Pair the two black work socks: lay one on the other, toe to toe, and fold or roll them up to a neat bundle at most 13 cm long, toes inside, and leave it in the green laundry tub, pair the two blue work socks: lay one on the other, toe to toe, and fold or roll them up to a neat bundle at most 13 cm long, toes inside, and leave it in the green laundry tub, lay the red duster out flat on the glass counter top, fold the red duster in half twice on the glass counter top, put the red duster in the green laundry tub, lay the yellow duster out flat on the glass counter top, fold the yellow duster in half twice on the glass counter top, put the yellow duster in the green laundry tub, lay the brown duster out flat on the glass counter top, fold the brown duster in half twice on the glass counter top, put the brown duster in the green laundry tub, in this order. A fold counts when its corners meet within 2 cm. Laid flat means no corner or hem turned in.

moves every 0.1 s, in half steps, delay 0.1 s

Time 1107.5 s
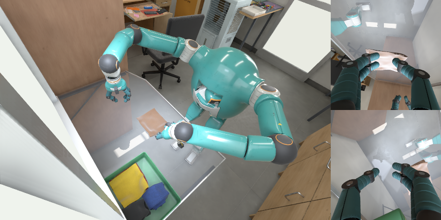C551 R459652386505599512597492524028t500477645i512522646m488522647e471602450 L518669350475583549420511441029t500523646i512478646m488478647e601603302

R459490521492518517500 L528514503513492527500
R463492520489518514500 L527514504510492527500
R466496517486518511500 L518510504507496518500
R468496516484518513500 L507504501
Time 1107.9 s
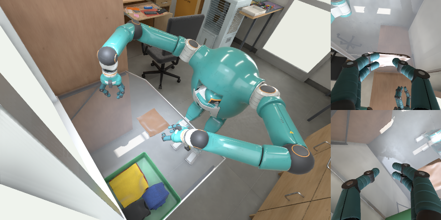C551 R450650390493600503599507508028t500477645i512522646m488522647e471600460 L524672351456572553423500436029t500523646i512478646m488478647e618609296

R470498516484518513500
R472498514486516511500
R482496510490510507500
hold
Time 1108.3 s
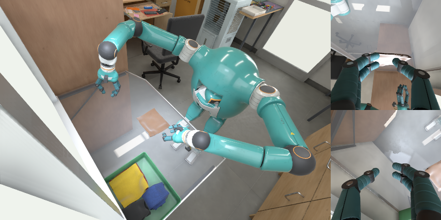C551 R444649393485599495599514496028t500477645i512522646m488522647e471600467 L524672351456572554423500436029t500523646i512478646m488478647e618609296

hold
hold
L486494503493500490500
L472490506484502482500
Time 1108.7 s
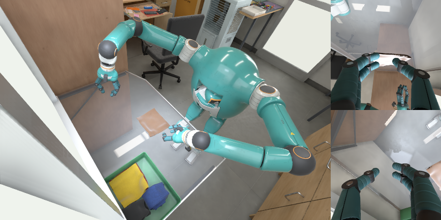C551 R444649393485599495599515496028t500477645i512522646m488522647e471600468 L524672351456572553423501436029t500523646i512478646m488478647e618609296

L466488509482502479500
L469490509483502477500
L469488509484502479500
L467488507484502479500
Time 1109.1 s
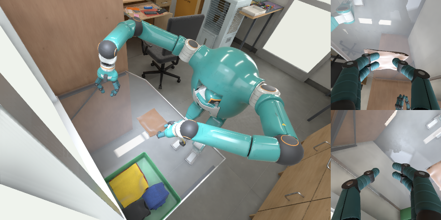C551 R444649393485599495599515496028t500477645i512522646m488522647e471600467 L516669353471585543422506437029t500523646i512478646m488478647e601601303

L466492509483502477500
L463494511482504479500
L462498513482504482500
L460504514482502482500
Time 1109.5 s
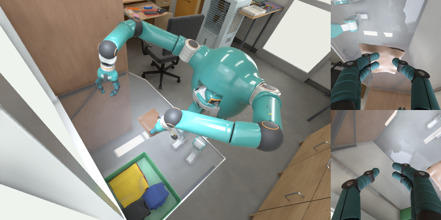C551 R444649393485599495599515496028t500477645i512522646m488522647e471600467 L509668354486594532422510438029t500523646i512478646m488478647e586597312

L459508516483502483500
L458510517483502483500
L456512519483502483500
L456512519480504483500
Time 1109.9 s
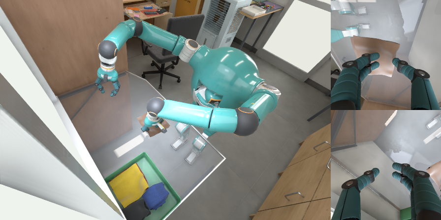C551 R444649393485599495599515496028t500477645i512522646m488522647e471600467 L500670358500598521423513438029t500523646i512478646m488478647e571598326

L456512519480504483500
L459512519483502486500
L475508511490502490500
hold
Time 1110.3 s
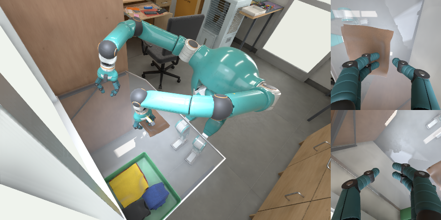C551 R444649393485599495599515496028t500477645i512522646m488522647e471600467 L492672361511599510423515438029t500523646i512478646m488478647e559603342

L500500497499500501500
hold
hold
L499506501
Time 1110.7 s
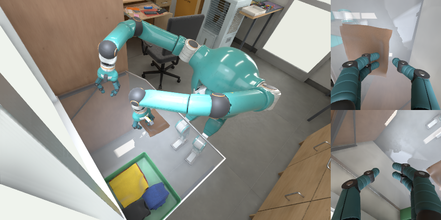C551 R444649393485599495599515496028t500477645i512522646m488522647e471600467 L492672361511599509423514438029t500523646i512478646m488478647e559603342

L499512501
L499518501
L499516501
L500514503
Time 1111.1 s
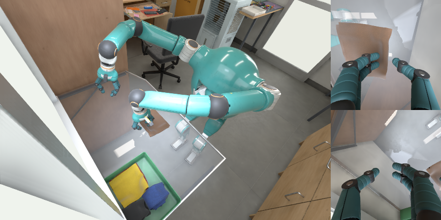C551 R444649393485599495599515496028t500477645i512522646m488522647e471600467 L492675361511599509423514438029t500523646i512478646m488478647e559604342

L499510501
L500510500
L500508500
hold
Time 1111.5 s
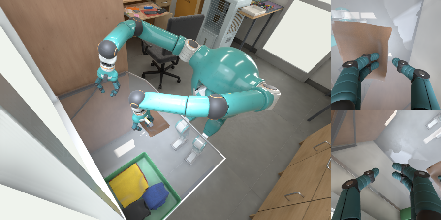C551 R444649393485599495599515496028t500477645i512522646m488522647e471600467 L492677361510599509423513438028t500523645i512478646m488478647e558606342

hold
Lt500501500
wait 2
Lt500496501i500504501m500505500
Li500504500
Li500505500m500505500
Lt500495500i500506500m500505500
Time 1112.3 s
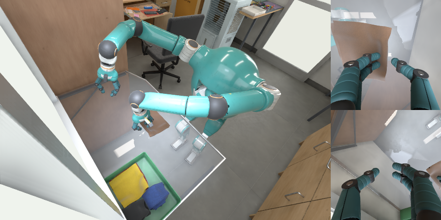C551 R444649393485599495599515496028t500477645i512522646m488522647e471600467 L492677361510599508423513438022t500520645i512480647m488481647e558606342

Lt500495500i500505500m500505500
Lt500495500i500505500m500506500
Lt500496500i500506500m500506500
Lt500496501i500505500m500506500
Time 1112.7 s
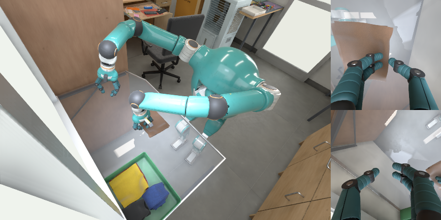C551 R444649393485599495599515496028t500477645i512522646m488522647e471600467 L492677361510599509423513438009t500513645i512487647m488487647e558606342

Lt500496501i500506500m500506500
Lt500495500i500506500m500506500
Lt500494500i500506500m500506500
Lt500494499i500506499m500507499
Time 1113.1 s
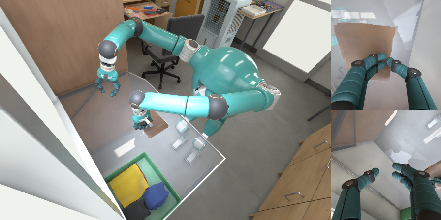C551 R444649393485599495599515496028t500477645i512522646m488522647e471600467 L492677361510599509423514438000t500509646i512493647m488493647e558606342

Lt500493499i500506499
Lt500492496i500506497m500506497
Lt500484492i500512495m500512494
Lt500478487i500517492m500518491
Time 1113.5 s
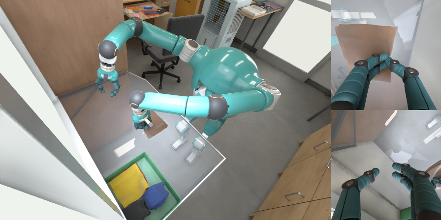C551 R444649393485599495599515496028t500477645i512522646m488522647e471600467 L492677361510599509423514438000t500505646i512497647m488497647e558606342

Lt500478486i500517491m500518490
Lt500479487
Lm500516491
hold
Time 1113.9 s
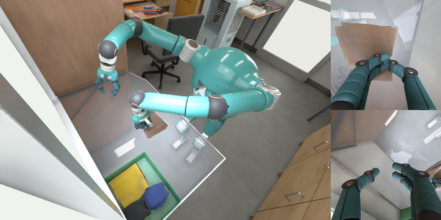C551 R444649393485599495599515496028t500477645i512522646m488522647e471600467 L492677361510599509423514438000t500502645i512500646m488500645e558606342

hold
L500498500
L500492500
L500488500
L500484500i500514492
L503478500499498501500
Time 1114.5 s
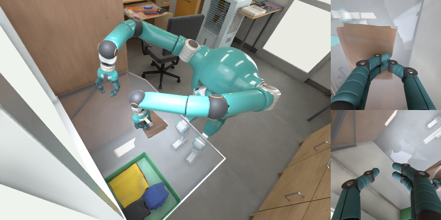C551 R444649393485599495599515496028t500477645i512522646m488522647e471600467 L492676361510599509423514438000t500501644i512501645m488500645e558605342

L503470500497498503500
L503466500497498503500
L501466499497498503500
L503466500497500503500
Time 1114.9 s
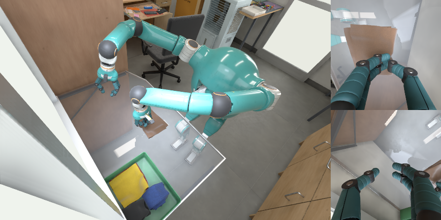C551 R444649393485599495599515496028t500477645i512522646m488522647e471600467 L492670361509599507423511437000t500501644i512501645m488500645e560601341

L503468500497500503500
L503480500t500504501i500495501m500496501
hold
Li500496501
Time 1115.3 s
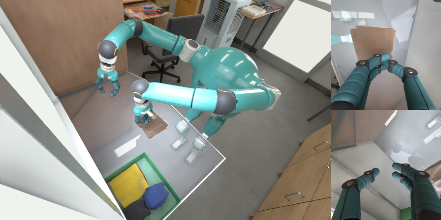C551 R444649393485599495599515496028t500477645i512522646m488522647e471600467 L493664361507600506423509436000t500502644i512500645m488499646e561597341

Lt500496498i500502499m500503498
Lt500498499i500501500m500502499
Lt500501500i500498501m500499500
Lt500502500
hold
Lt500501500i500498500
hold
L499502499499500501500t500501500
L501506493496500504500t500507501i500492502m500494501e507488496
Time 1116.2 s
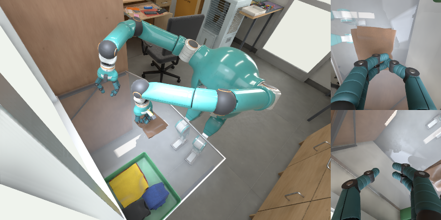C551 R444649393485599495599515496028t500477645i512522646m488522647e471600467 L493664361507600505423509436000t500504644i512498645m488497646e561597341

L504508487494498509500t500517501i500483502m500485501
R500500500 L506510486492498511500t500520501i500480502m500485501
L506510486492500511500t500515501i500484501m500485501
L507512487490500510500i500492500m500491500
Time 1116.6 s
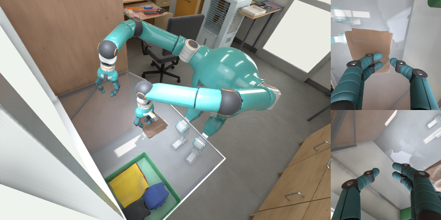C551 R444649393485599495599515496028t500477645i512522646m488522647e471600467 L493666359500600500424501436021t500520645i512482647m488484647e564594339

L506512486492498509500t500503500
L506512486493498510500t500501500
L506512486492500511500t500499500
L507512487492500511500
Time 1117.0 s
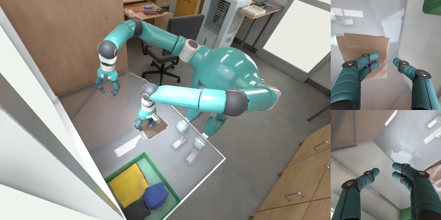C551 R444649393485599495599515496028t500477645i512522646m488522647e471600467 L494668355493600494424491435031t500525645i512477647m488477647e567591335

L506512486492500509500i500501500
L504512487492498509500t500499500m500501500
L504512490493498510500
L504512493
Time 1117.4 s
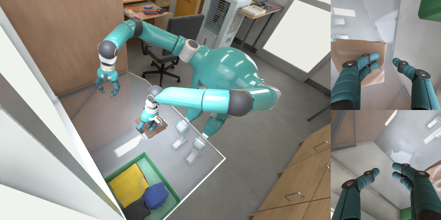C551 R444649393485599495599515496028t500477645i512522646m488522647e471600467 L495671353486598488426481436030t500524645i512477647m488477647e569588334

L503512494
L501512496
L500512497
L501512499
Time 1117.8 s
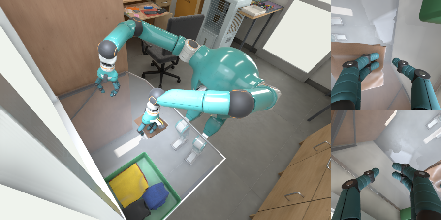C551 R444649393485599495599515496028t500477645i512522646m488522647e471600467 L496674351484598487426479436029t500524645i512477647m488478647e569589333

L501512499
L504506501
L507502507
L507500507
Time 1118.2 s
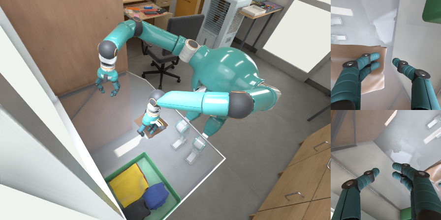C551 R444649393485599495599515496028t500477645i512522646m488522647e471600467 L497675352484598487426479436029t500524645i512477647m488478647e569589332

L507500507
L507500507
L509500508
L509500508
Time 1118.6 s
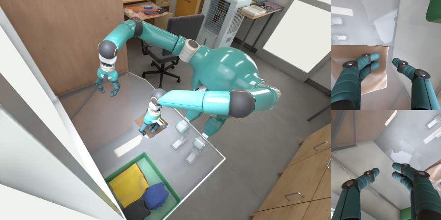C551 R444649393485599495599515496028t500477645i512522646m488522647e471600467 L498675353484598487426479436029t500524645i512478647m488478647e570588332

L506500506
L503500503
hold
hold
R527504501497508497500
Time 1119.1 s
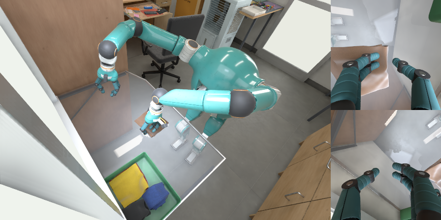C551 R444649393485599495599515496028t500477645i512522646m488522647e471600467 L499675354484598487426479436029t500524645i512478647m488478647e570587333

R555508501497516494500
R566508501497518494500
R566510501496518493500e504492513
R566510501496518493500
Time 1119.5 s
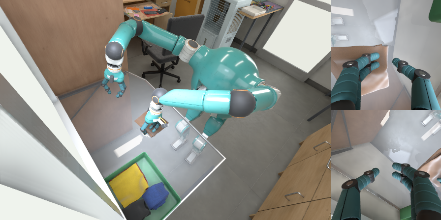C551 R453650393487599494598512487028t500477645i512522646m488522647e472600470 L499675354484598487426479436029t500524645i512478647m488478647e570587333

R565508503496518493500
R566508501496518493500
R566510501497518492500
R565510500497518492500
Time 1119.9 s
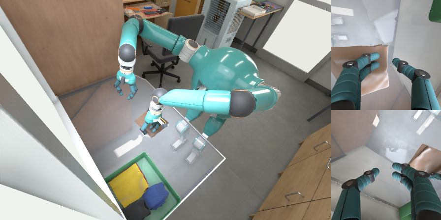C551 R468652394491599492596507473028t500477645i512522646m488522647e472599472 L499675354484598487426480436029t500524645i512478647m488478647e570588333

R562512497496518493500
R562514494496518493500
R562514491494518494500
R561516487493518493500
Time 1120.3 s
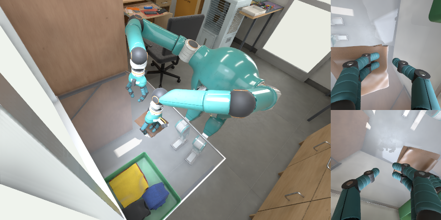C551 R482655393495599490592501460028t500477645i512522646m488522647e472599472 L499675354484598487426479436029t500524645i512478647m488478647e570588333

R559516486493518493500e499496484
R559516486493518493500e499494484
R562518486493518493500
R562520486493516493500
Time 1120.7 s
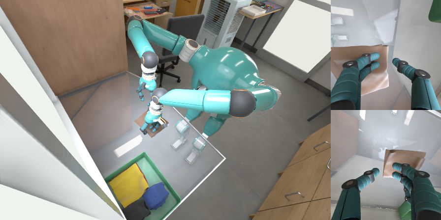C551 R495658390498599486585495448028t500477645i512522646m488522647e472598468 L499675354484598487426479436029t500524645i512478647m488478647e570587333

R558516484493516493500
R557516483493518493500
R555518481493518493500
R551518477491516494500
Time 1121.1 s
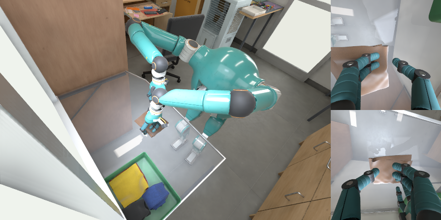C551 R508662386500598481577488438028t500477645i512522646m488522647e471599462 L499675354484598487426480436029t500524645i512478647m488478647e570587333

R547518473490512493500
R541516470490512493500e500506463
R537516469490512493500e500504466
R534516469490512493500
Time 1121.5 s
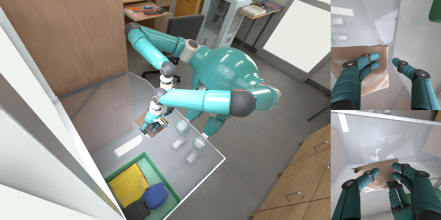C551 R519667380503596473569479430028t500477645i512522646m488522647e471601451 L499675354484598487426480436029t500524645i512478647m488478647e570588332

R530516473490510493500
R523514477493506496500
R514512480
R508512483
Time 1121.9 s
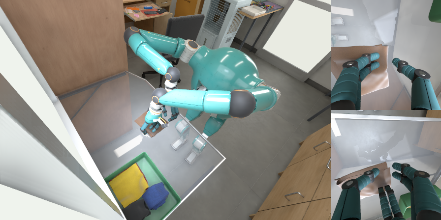C551 R525670374504595468563473428028t500477645i512522646m488522647e471604445 L499675354484598487426479436029t500524645i512478647m488478647e570588332

R507512484
R506510486
R504510487
hold
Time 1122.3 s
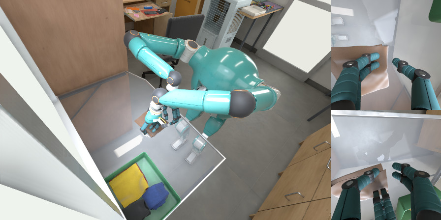C551 R526672371504595468563473428028t500477645i512522646m488522647e472605442 L499675354484598487426479436029t500524645i512478647m488478647e570588332

hold
R500500500
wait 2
R500504500
R501510501
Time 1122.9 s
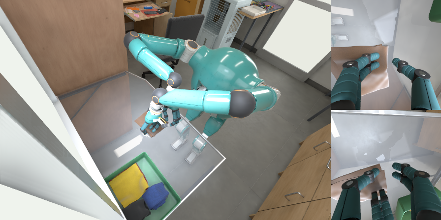C551 R526673370504595468563472428028t500477645i512522646m488522647e472606441 L499675354484598487426479436029t500524645i512478647m488478647e570588332

R503512500
R503510500
R500510500
R500508500
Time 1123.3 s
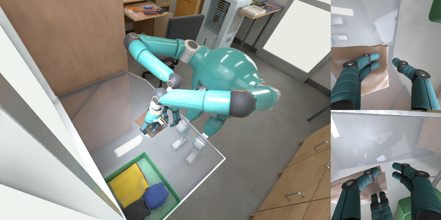C551 R527675370504595468563472428028t500477645i512522646m488522647e472607440 L499675354484598487426479436029t500524645i512478647m488478647e570588332

R500508500
R500508500
R500508500
hold
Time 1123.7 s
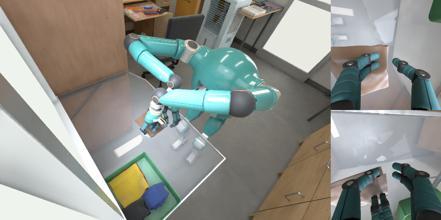C551 R527676370504595468563472428027t500478645i512522646m488522647e472608440 L499675354484598487426479436029t500524645i512478647m488478647e570588332

L503500503e499494504
Rt500497501 L503500506e501488507
R500506500t500496502 L504500507e500492506
L504502507
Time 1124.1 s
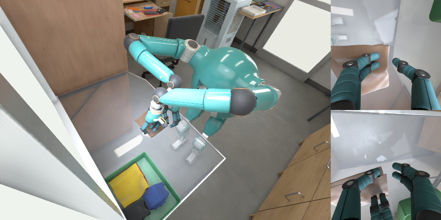C551 R527676370504595468563473428026t500479644i512522646m488522647e472608440 L500675355484598487426479436029t500524645i512478647m488478647e570586333

Rt500495502 L503498506
L504500507
Rt500494502 L504500507
L503500506
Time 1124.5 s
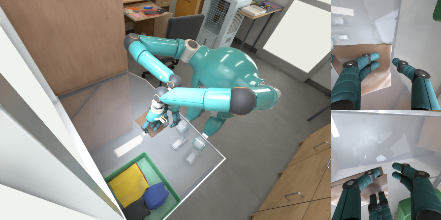C551 R527676370504595468563473428026t500479645i512522646m488522647e472608440 L501675357484598487426479436029t500524645i512478647m488478647e570586334

Rt500493502 L501500504
hold
Rt500493502
Rt500492502
L499500499
Rt500492503 L499496496506500494500
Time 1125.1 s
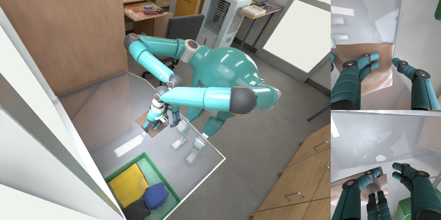C551 R527676370504595468563473428027t500478645i512522646m488522647e472608440 L501675357484598487426479436029t500524645i512478647m488478647e570586334

L497494492511498486500
L496494490514496483500
Rt500492502 L496496490514498483500
L496494490514498483500
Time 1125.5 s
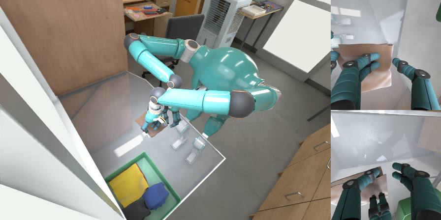C551 R527676370504595468563473428027t500478646i512522646m488522647e472608440 L501674356492599493426490434029t500524645i512478647m488478647e569589332

L497496489514498483500
Rt500491502 L496498490514496483500
L496500490513496484500
L496500493513498484500
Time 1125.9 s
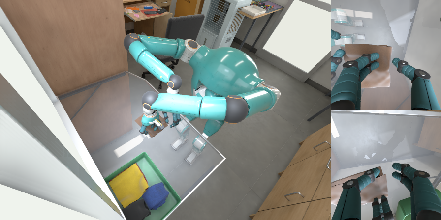C551 R527676370504595468563473428027t500478646i512522646m488522647e472608439 L501673354505600504427506432029t500524645i512478647m488478647e567595332

L497500492513498482500
L496502493513496482500
L496504493513496484500
L497506494507498490500
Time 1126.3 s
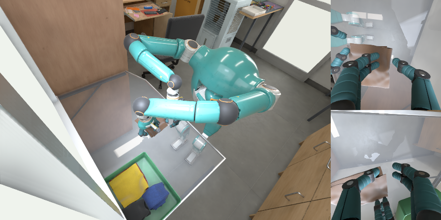C551 R527676370504595468563473428028t500477646i512522646m488522647e472608439 L500673353517597514431522432029t500524645i512478647m488478647e563603334

L500508497
Rt500491501 L500506500
L501508501
L501508501
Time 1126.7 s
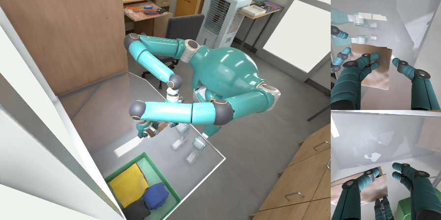C551 R527676370504595468564473428028t500477646i512522646m488522647e472608439 L500674352521596518432528432029t500524645i512478647m488478647e561606336

L501508501
Rt500493502 L503504503
L504502504
L504500504
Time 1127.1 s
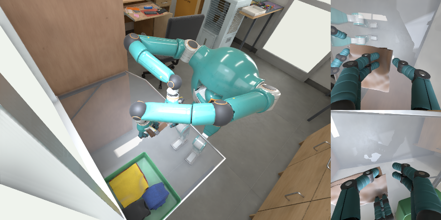C551 R527676370504595468564473428029t500476645i512522646m488522647e472608439 L501676353521596517432527432029t500524645i512478647m488478647e562606335

L506500506
Rt500494502 L506500506
Rt500494503 L507500507
L506500506
